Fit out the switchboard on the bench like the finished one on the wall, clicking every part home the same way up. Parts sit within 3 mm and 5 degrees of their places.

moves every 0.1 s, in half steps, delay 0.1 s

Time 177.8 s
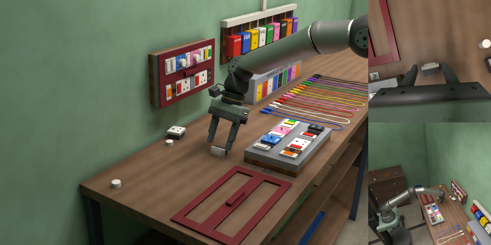C523 R524628509476595482427495568057e602539464

R492492492553494453500
R492492490553494453500
R490492488551494453500
R490492490549496455500
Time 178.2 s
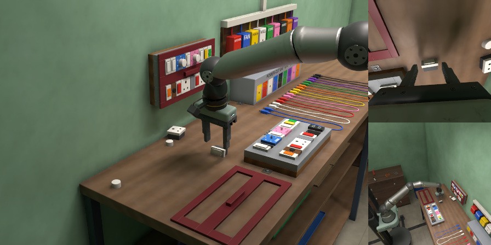C523 R523625507511597521422495562057e588542445

R490490490543496461500
R490488488533496469500
R494490490521498479500
R496498494510500490500
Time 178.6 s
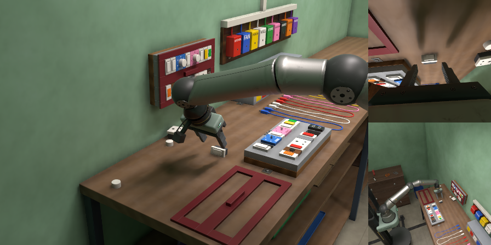C523 R521623504535579550419499559057e578557433

R500500500
hold
R500500500
R502510502
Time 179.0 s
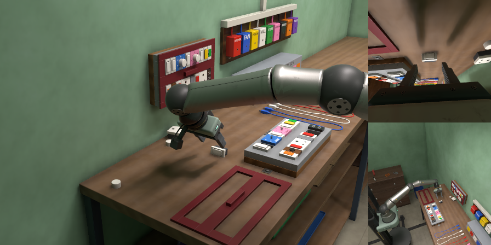C523 R520622504539575554419499559057e577560432

R508526508
R512536514498500500500
R510536514
R510532512
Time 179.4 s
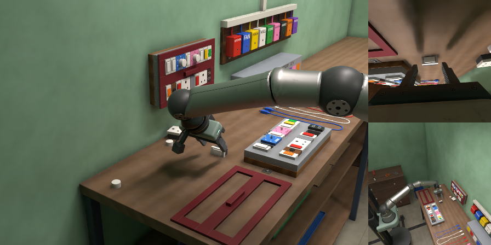C523 R522627505539575553419500559057e577561433

R508526510
R506518508
R504512504
R502506502
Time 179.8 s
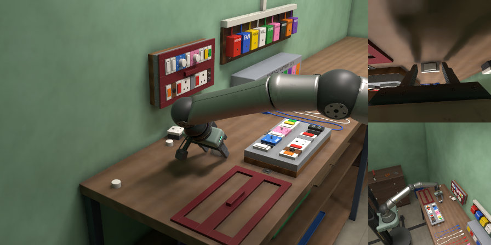C523 R523633508539575553419500559057e576563434

hold
hold
R500500500500502500460
R500500500500502500460
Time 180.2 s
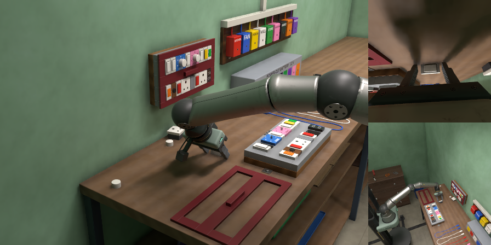C523 R524634508538575553419500559057e576563434

R500500500500500500460
R500500500500498500490
R500496500500500500490
R500478496496500502490
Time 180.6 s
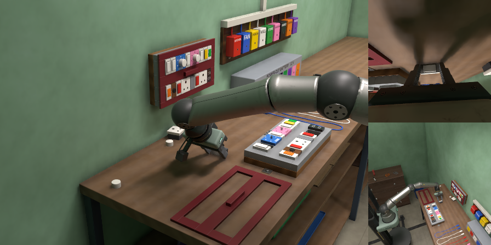C523 R524634508539575553419500559045e576563434

R502458492490500506500e510460494
R522446491474500517500
R542446493457500531500
R556450494445502540500
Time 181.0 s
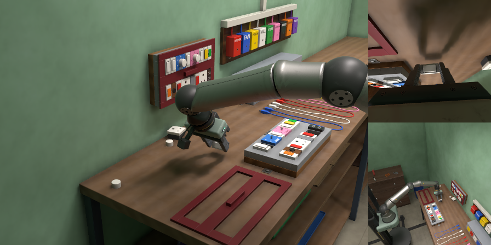C523 R525626506534583545419501559045e580552434

R558460492441502542500
R560468492439500544500
R560474494439500544500
R560480496439500544500
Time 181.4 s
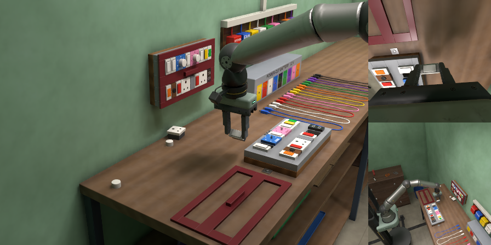C523 R539617505504600505419501559045e601526448

R560484496441500544500e590482579
R558492496443500540500
R552502495449500537500
R538516499463500529500
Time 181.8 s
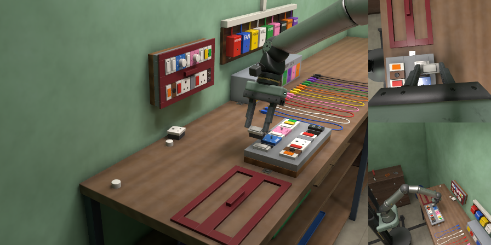C523 R552613504473588462419500559045e621521465

R524524501475500517500
R510520500488500508500
R504508500
hold
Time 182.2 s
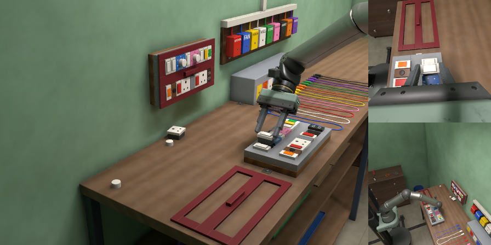C523 R558617504460574446419500559045e628526474

hold
hold
hold
R500508500500500498500
R500516500502500498500
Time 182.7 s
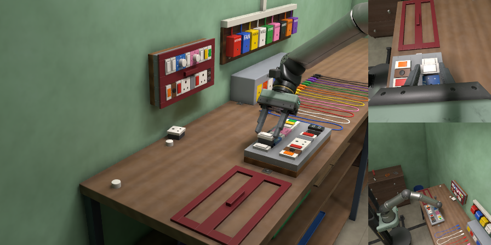C523 R558617503460574446419500559045e628526474

R500520500502500498500
R502520500
hold
R500506500
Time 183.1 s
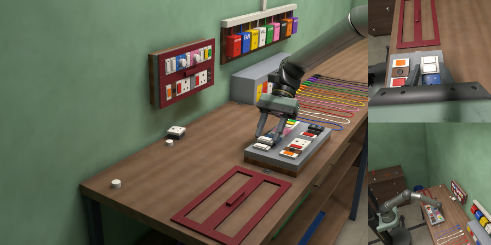C523 R558621503461575446419501559045e627527475

hold
hold
R500514500
R500524500
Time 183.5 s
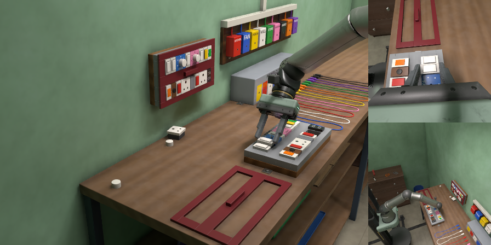C523 R558621503461575446419500559045e627527475

R500528500
R500532500
R500530500
hold
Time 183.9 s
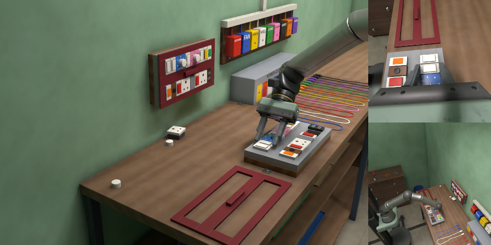C523 R558624504460574446419500559045e626529477

R500514500
R500498500
R500494500
hold
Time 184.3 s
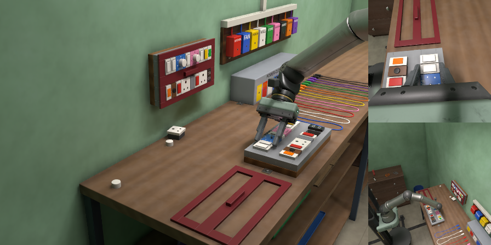C523 R558624504461574446419500559045e627529476

hold
R502496500500498500510
R502498500
R502500500
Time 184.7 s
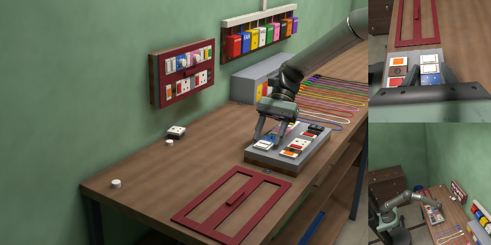C523 R558623504461575446419500559055e627528476

R500496502
R500478510
R495464520500502498500
R467468535502508496500
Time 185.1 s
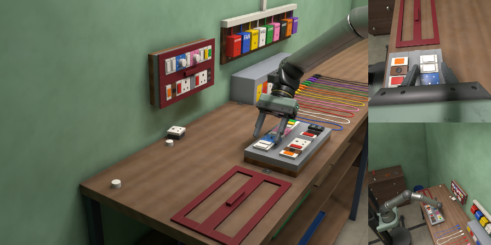C523 R558620505461575446419500559055e627528476

R433482548504516492500
R410498553506530488500
R407504551510544484500
R411508545512554484500e443520472
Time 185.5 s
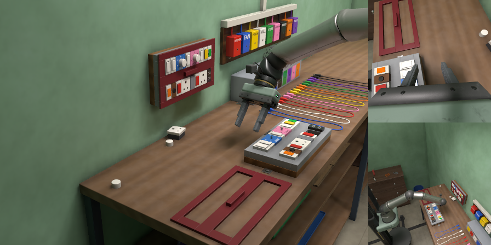C523 R543617516459580456431504572055e620534476

R419510540514558486500
R429512536514562490500
R437510534512564494500
R443508530510564500500
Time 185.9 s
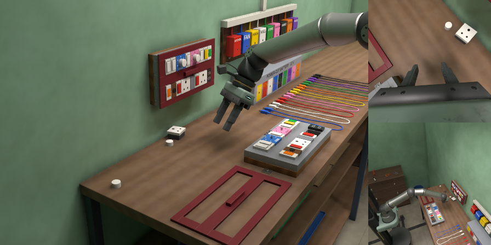C523 R525619524453587484469501595055e609537470

R447508529512564504500
R451508527512562508500
R451508525510562514500
R451508527509562520500
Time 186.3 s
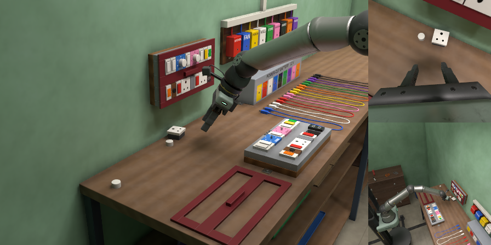C523 R513620530449585514516493598055e601537461

R451508527509558522500
R453508527507554524500
R453506527507550526500
R451504527507538524500
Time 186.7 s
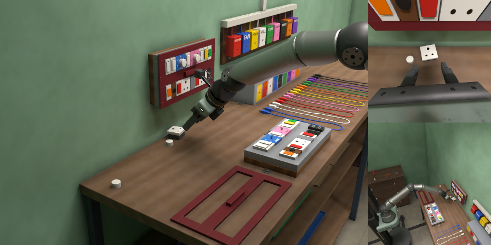C523 R502622536447574541557495582055e592542452

R455504525505526518500
R475502517
R492502504
R500500502
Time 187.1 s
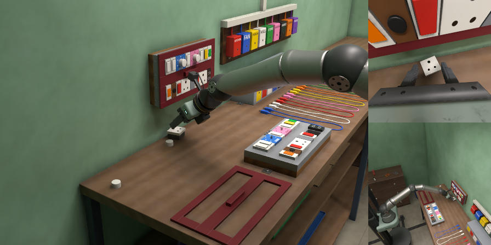C523 R495622540447568551570500572055e584553447

hold
R500500500500500502519
R500504502
R496512506
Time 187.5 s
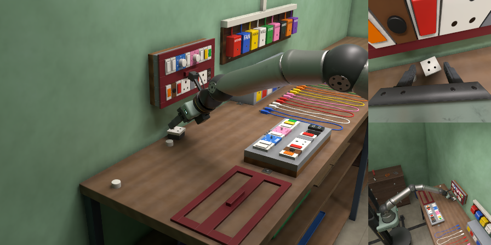C523 R495622540447567552570500572074e584553447

R492522508
R490528510
R490530512500502500500
R490530512
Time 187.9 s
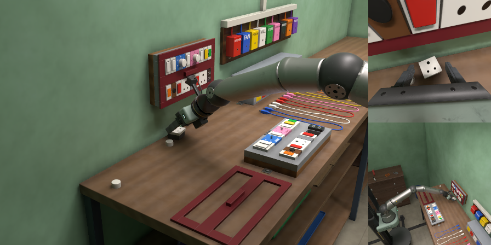C523 R493628542447567552570500572074e583558449

R492522510
R494514506
hold
R500502502
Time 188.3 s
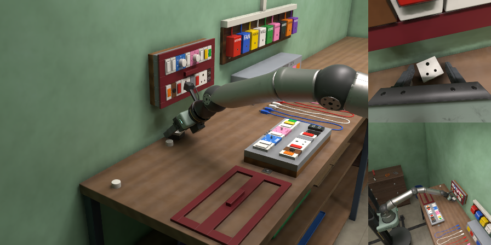C523 R491632544447567552570500571074e582565451

hold
hold
R500500498500500500460
R500500498500500500460
R500500500500500500460
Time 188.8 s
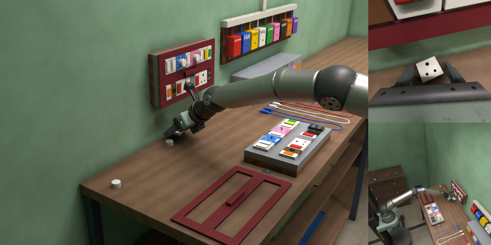C523 R491632544447567552570500571074e583565451

R500500500500500500460
R502496500500500500490
R508480494500502500490
R522464491500506500490
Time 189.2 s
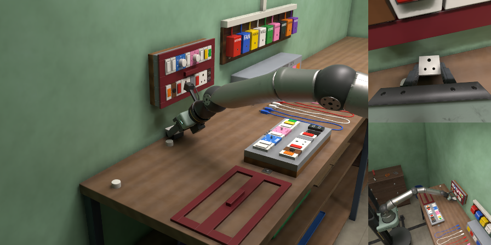C523 R491632544447567552570500571048e583564451

R550464485496520498500e492448446
R580474484494534496500
R599484483494546496500
R610494485496552496500
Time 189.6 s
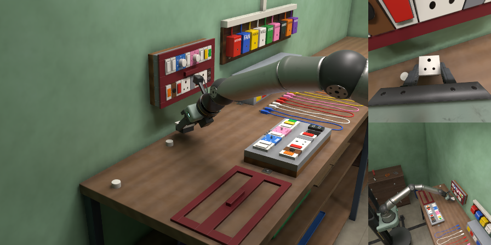C523 R502625541456569557580501560048e581553441

R610504487500554498500
R606512489504554498500
R592518489506546500500
R572524490508536500500
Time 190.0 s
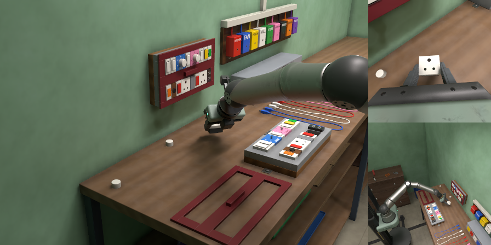C523 R526626538482570569597501525048e576555421

R544530495506522500500
R516532498504510500500
R506518500
R500506500
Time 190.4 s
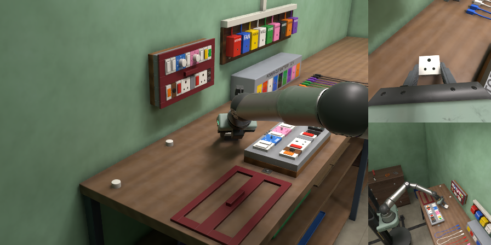C523 R537632536494567574600501507048e573564414

hold
hold
R500504500500500500524
hold
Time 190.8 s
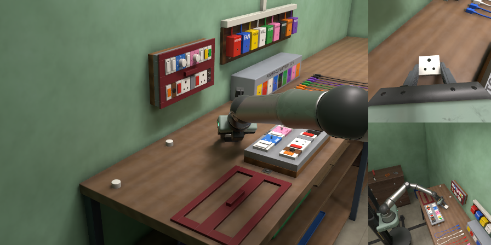C523 R537632536495567574600501506049e573564414

hold
hold
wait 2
R500488496498500502500
R500468486
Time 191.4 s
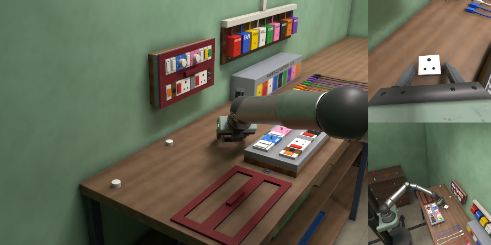C523 R537633536495567574600501506072e573565414

R501464482490510510500e506474492
R500474488473526521500e507476518
R502484498463538529500e511472546
R500490500459544531500e512476560
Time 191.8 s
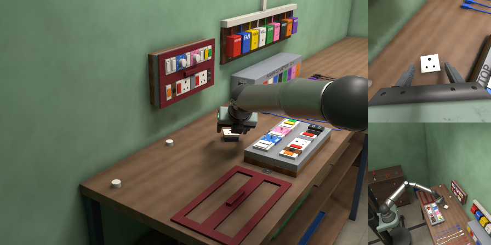C523 R537626533495574568599509496072e574559414

R500492500457548529500
R500492502457552527500
R500492502459554523500
R500494502458554517500
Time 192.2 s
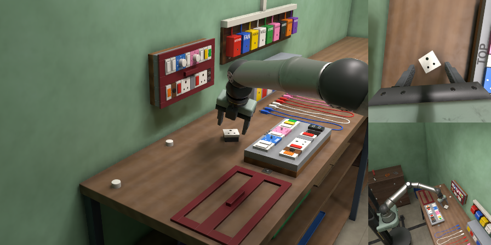C523 R537624534497591542586523455072e577555429

R500494502460554513500
R500494504462552509500
R500494502466546505500
R502492504474538501500
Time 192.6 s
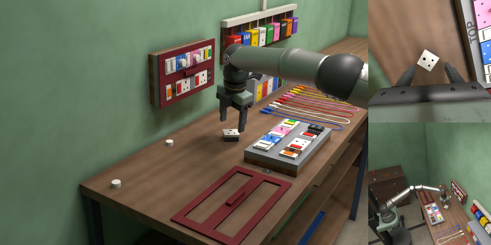C523 R537622534499599514558511419072e583558448

R500492502482524501500
R500498500492510502500
R500500500498502500500
hold
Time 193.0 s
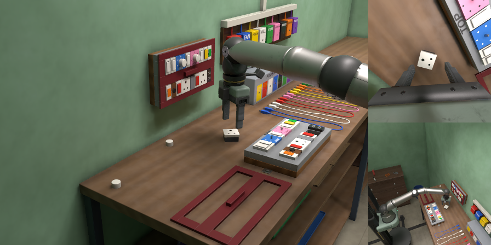C523 R537621535500600499540499408072e588562460

hold
R500500502500510500487
R500500506500524500500
R502500508502532500500
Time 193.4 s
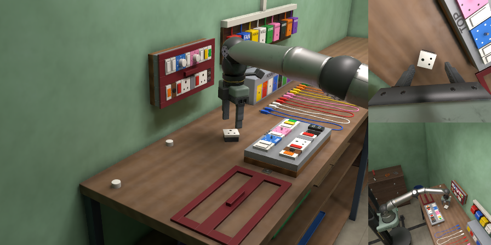C523 R537621535500600499538499407069e588562461

R502500506502538500500
R500498506500536500500
R500500508500528500500
R502500504500516500500
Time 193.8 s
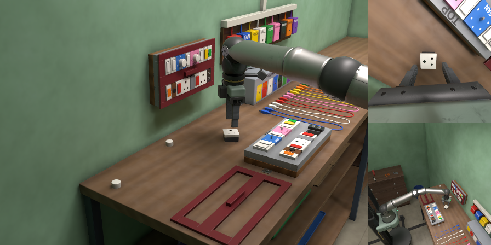C523 R537621536500600500512500401059e589563462

hold
hold
hold
R498520500
